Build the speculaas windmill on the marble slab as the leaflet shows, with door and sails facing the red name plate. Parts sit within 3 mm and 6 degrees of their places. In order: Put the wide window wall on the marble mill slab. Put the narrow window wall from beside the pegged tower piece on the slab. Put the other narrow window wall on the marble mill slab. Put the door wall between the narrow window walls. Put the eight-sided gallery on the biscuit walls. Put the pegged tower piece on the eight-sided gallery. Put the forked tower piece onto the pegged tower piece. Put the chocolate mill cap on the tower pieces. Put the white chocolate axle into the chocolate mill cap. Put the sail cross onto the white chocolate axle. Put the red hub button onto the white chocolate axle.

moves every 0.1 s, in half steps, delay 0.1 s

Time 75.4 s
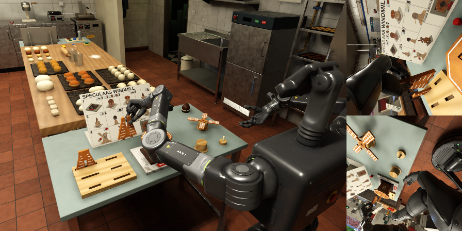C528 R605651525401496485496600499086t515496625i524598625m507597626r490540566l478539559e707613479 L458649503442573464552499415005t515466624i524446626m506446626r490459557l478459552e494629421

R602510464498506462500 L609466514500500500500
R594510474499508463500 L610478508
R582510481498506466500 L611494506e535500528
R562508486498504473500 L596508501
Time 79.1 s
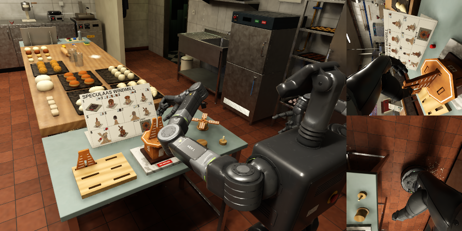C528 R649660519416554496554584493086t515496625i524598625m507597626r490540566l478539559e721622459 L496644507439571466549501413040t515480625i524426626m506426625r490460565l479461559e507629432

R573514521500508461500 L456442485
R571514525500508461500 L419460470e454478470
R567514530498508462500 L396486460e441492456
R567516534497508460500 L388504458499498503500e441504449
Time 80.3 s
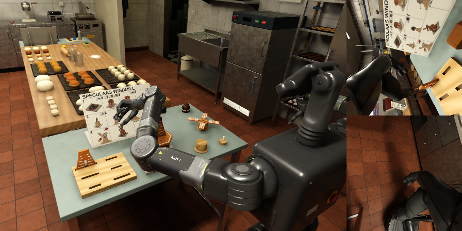C528 R687672539470595501593530479086t515496625i524598625m507597626r490540566l478539559e713616472 L444647490438569464551501414040t515481625i524426626m506426625r490460566l479461560e486629411

R503498501 L409564469
L411570469
L420574471498500501500
L428576473
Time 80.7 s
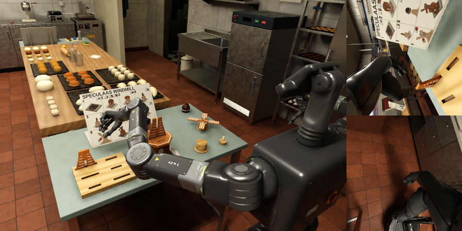C528 R688672540471596501594528479086t515496625i524598625m507597626r490540566l478539559e712616473 L428658485438569463551500414040t515481625i524426626m506426625r490460566l479461560e483633405

L445572479
L465556484501500502500
L481536488
L491516493
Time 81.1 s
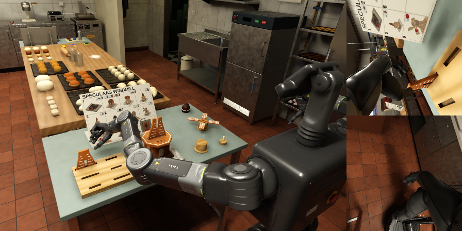C528 R688672540471596501594528479086t515496625i524598625m507597626r490540566l478539559e712616473 L417672481438568462552499415040t515481625i524426626m506426625r490460566l479461560e484638404

hold
hold
hold
hold
L492518491t500497500i500503500m500502500
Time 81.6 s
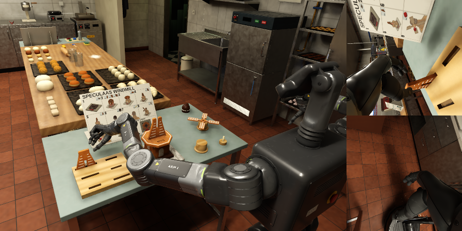C528 R688672540471596501594528479086t515496625i524598625m507597626r490540566l478539559e712616473 L416674481437568462552500415040t515481625i524426626m506426625r490460566l479461560e484639404

L485536486t500494500i500506500m500504500
L480550482m500504500
L479548485t500495500i500506500m500504501
L483542487t500495500i500506500m500504500
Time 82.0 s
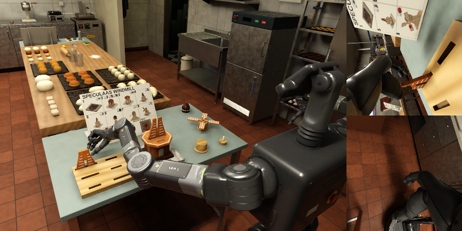C528 R688672540471596501594528479086t515496625i524598625m507597626r490540566l478539559e712616473 L413680479437568462552500415031t515476625i524430626m506429625r490460566l479461560e484641404

L487528489t500495500i500506500m500505500
L493512492t500495500i500506500m500506500
L497504495t500495500i500506500
Lt500495500i500506500m500505500
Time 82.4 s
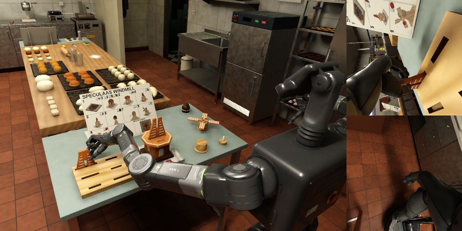C528 R688672540471596501594528479086t515496625i524598625m507597626r490540566l478539559e712616473 L411687477437568462552500414018t515470625i524438626m506435625r490460566l479461560e485643404

Lt500495500i500506500m500505500
Lt500495500i500506500m500505500
Lt500495500i500507500m500505500
Lt500500499i500501499m500506499
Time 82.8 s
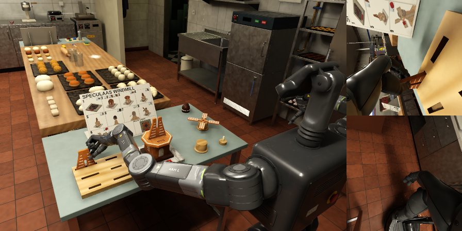C528 R688672540471596501594528479086t515496625i524598625m507597626r490540566l478539559e712616473 L411687477437568462552500414009t515466625i524443626m506440626r490460566l479461560e485643404

Lt500500499m500506500
Lm500503500
Lt501490498i499507499m500500499
Lt501484496i498510498m500502498r500499498l500500498
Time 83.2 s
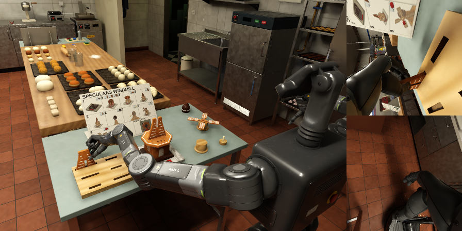C528 R688672540471596501594528479086t515496625i524598625m507597626r490540566l478539559e712616473 L411687477437568462552500414008t515468625i524444625m506445626r490460566l479461560e485643404

L499486498t501481495i498511497m500504497r500500497l501500497
L498466497t501483495i497511496m500506497
L505438497501506502500r500500497l501499497
L515416498500516500500r500500497
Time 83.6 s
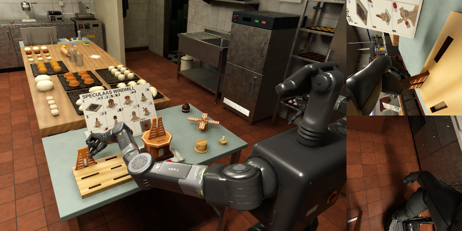C528 R688672540471596501594528479086t515496625i524598625m507597626r490540566l478539559e712616473 L411683477437568462552500414005t515465625i525445627m506444625r490460563l479461557e485642404

L532402502500528500500t502484495l500500498
L547400504502536499500r500500497l500500498e466470439
L560410506500542500500
L565420507500542500500t503484495r500499497l500499498
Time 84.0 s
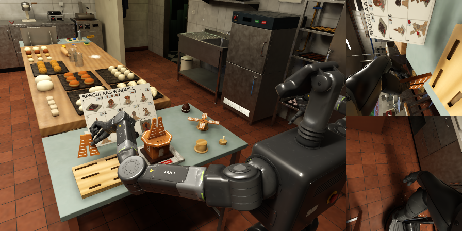C528 R688672540471596501594528479086t515496625i524598625m507597626r490540566l478539559e712616473 L417665479431568476534501406005t514465625i524446626m507444625r490460560l479461554e479638394

L566428509499542498500
L567434511499542498500
L569438510500542500500r500499498l500499498
L569446510500542500500
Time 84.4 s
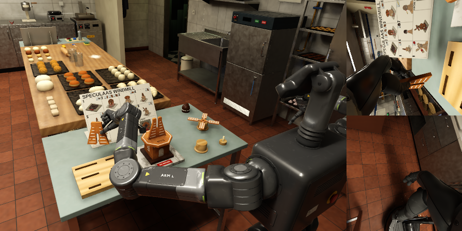C528 R688672540471596501594528479086t515496625i524598625m507597626r490540566l478539559e712616473 L430651482426568495506500400005t514465625i524446626m507444625r490459557l479460553e475634385

L567448511502544499500
L567450511501544497500t504484495i497511496r499498499l500499500
L570452512499542498500
L570454512500542500500
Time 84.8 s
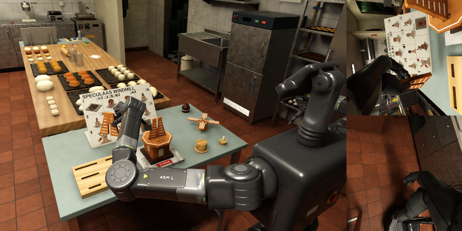C528 R688672540471596501594528479086t515496625i524598625m507597626r490540566l478539559e712616473 L444642485428568517477500403005t515465625i524446626m507444625r490457556l478459551e473631380

L570456512500542500500
L570456512502542499500e496478498
L573460512499542498500e499482505
L575460513499542498500e501488513
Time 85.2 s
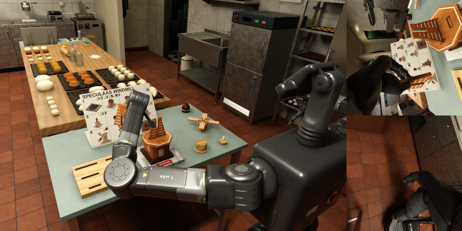C528 R688672540471596501594528479086t515496625i524598625m507597626r490540566l478539559e712616473 L458633488436568536451500413005t515465625i524446626m507444625r490457556l478458551e472628379

L580460517500542500500e503492521
L585462517500542500500e503488521
L590466518500542500500
L596472519499540498500
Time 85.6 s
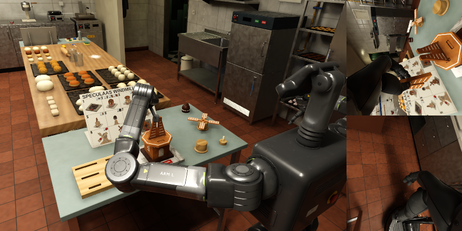C528 R688672540471596501594528479086t515496625i524598625m507597626r490540566l478539559e712616473 L473627492446568551431499428005t515465625i524446626m507444625r490457556l478458551e473625382

L590484518501536497500
L569502514502526499500
L539514507500516500500
L517510501
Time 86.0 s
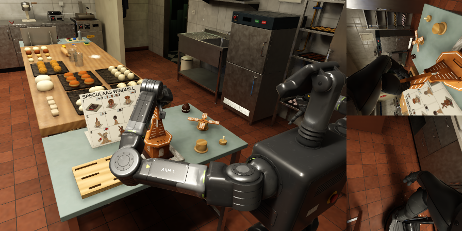C528 R688672540471596501594528479086t515496625i524598625m507597626r490540566l478539559e712616473 L492625496461568562415500447005t515465625i524446626m507444625r490457556l478458551e474625388

hold
hold
hold
L499502498503496493500
L497504499504494488500
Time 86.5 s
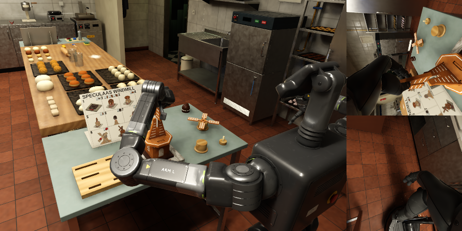C528 R688672540471596501594528479086t515496625i524598625m507597626r490540566l478539559e712616473 L493626496462568563414500449005t515465625i524446626m507444625r490457556l478458551e475626389

L496504498506492487500
L496504498505494490500
L498504497
L499506498
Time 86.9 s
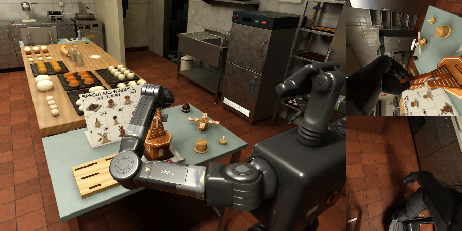C528 R688672540471596501594528479086t515496625i524598625m507597626r490540566l478539559e712616473 L493627497464569563417508445005t515465625i524446626m507444625r490457556l478458551e474628387

L499510498502500499500
L499518498t505485495i497512495
L498530497
L500540496
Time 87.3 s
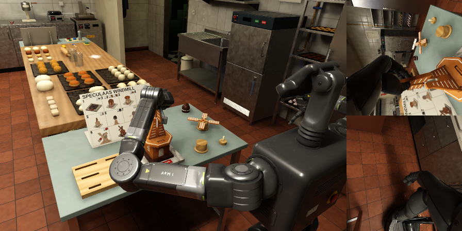C528 R688672540471596501594528479086t515496625i524598625m507597626r490540566l478539559e712616473 L493629497465569564417509445005t515465625i524446626m507444625r490457556l478458551e474629387

L501548497
L499546498500500500500
L499538498m499505498
L498528497
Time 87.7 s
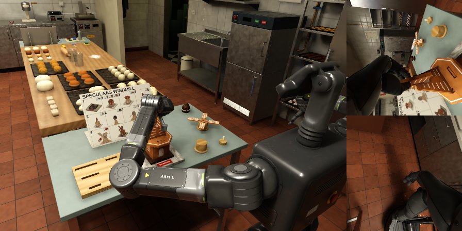C528 R688672540471596501594528479086t515496625i524598625m507597626r490540566l478539559e712616473 L493637497465569564417509445005t515466625i524447626m506444625r490457556l478458551e475634385

L498522497
L498524497
L501534497
L501544497e501514490
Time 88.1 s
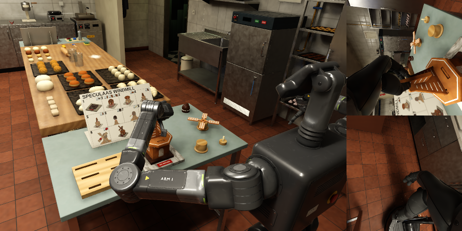C528 R688672540471596501594528479086t515496625i524598625m507597626r490540566l478539559e712616473 L493643497465569564417509445005t515466625i524447626m506444625r490457556l478458551e475636383

L499550498e501514490
L498546497
L499536498
L501524497
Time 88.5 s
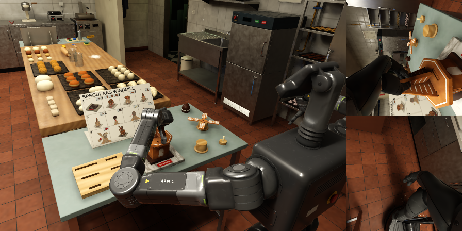C528 R688672540471596501594528479086t515496625i524598625m507597626r490540566l478539559e712616473 L493653497465569564417509445005t515466625i524447626m506444626r490457556l478458551e475639381

L499510498
hold
hold
hold
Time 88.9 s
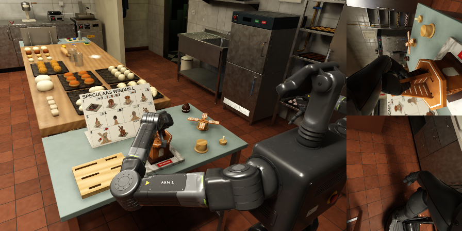C528 R688672540471596501594528479086t515496625i524598625m507597626r490540566l478539559e712616473 L493656497465569564417509445005t515466625i524447626m506444625r490457556l478458551e475641381

L498502497503500501500t502492498i499506498m500502499
L499502498504500502500t500501500i500501500m500501500
L499502498504500502500i500499500m500499500
Lt500501500i499498500m500498500
Lt501501500i500497500m500497500
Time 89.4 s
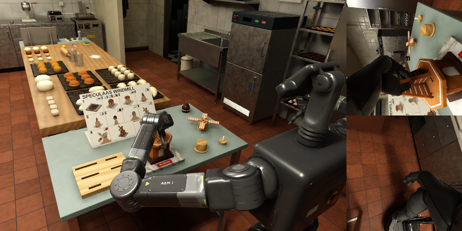C528 R688672539471596501594528479086t515496625i524598625m507597626r490540566l478539559e712616473 L493656497464567565417509445008t514468625i525446626m506444626r490457556l478458551e475641380

Lt501502500i500497500m500497500
Lt501507499i500489499m500492500r500502504l501502502
Lt500505499i499490499l500501503
Lt500503499i499493499r500502507l501502505
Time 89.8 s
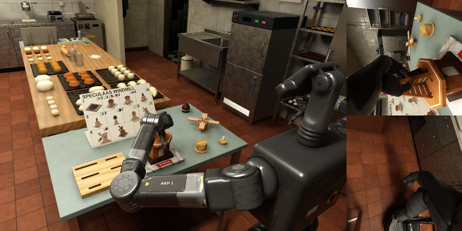C528 R688672540471596501594528479086t515496625i524598625m507597626r490540566l478539559e712616473 L493656497464567565417509445012t515469625i525443626m506441626r490457556l478458551e475641380

Lr500500504
L497496499t500499500r500500504
Ll500500502
Lr500500502
